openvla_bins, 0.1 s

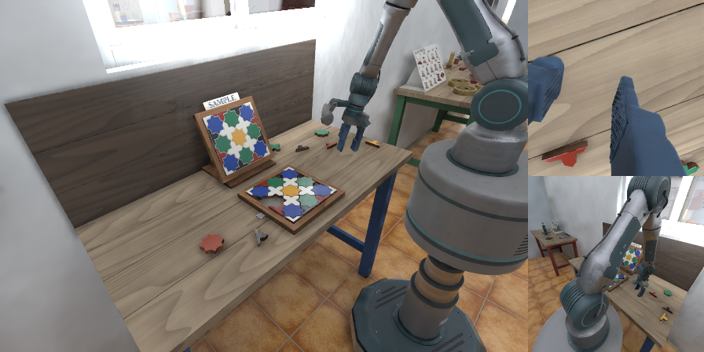R 308 -114 1119, -17 85 51, -97 -5 -24, 46. Base. Camera 611, -4 -83 -55

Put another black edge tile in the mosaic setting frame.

137 117 142 128 145 138 132 128 128 128
